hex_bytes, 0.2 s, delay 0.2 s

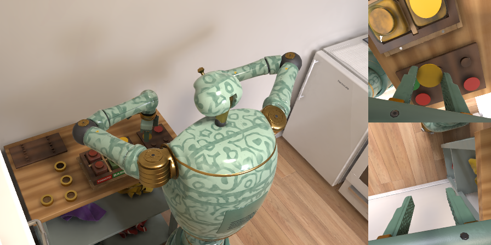R 258 1246 1288, -1 100 0, -86 -1 -52, 53. L -35 1274 1163, 1 100 1, 6 -1 100, 39. Base. Camera 2238, 7 71 70, 100 -10 0

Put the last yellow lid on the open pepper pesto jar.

80080080080080080085B91867A783800800800FFF800800800
